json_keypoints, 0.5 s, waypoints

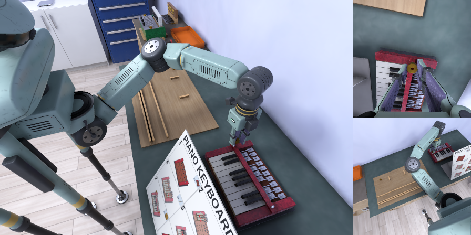R 731 -178 97, 0 0 -100, 99 16 0, 22. Base. Camera 436 -501 641, 16 66 -73, 96 -28 -4
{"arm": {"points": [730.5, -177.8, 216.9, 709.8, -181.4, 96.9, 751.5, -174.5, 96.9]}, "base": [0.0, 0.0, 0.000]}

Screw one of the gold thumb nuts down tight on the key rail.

{"arm": {"points": [729.4, -177.4, 203.8, 719.7, -179.2, 83.8, 739.5, -175.8, 83.8]}, "base": [-0.2, 0.0, 0.000]}
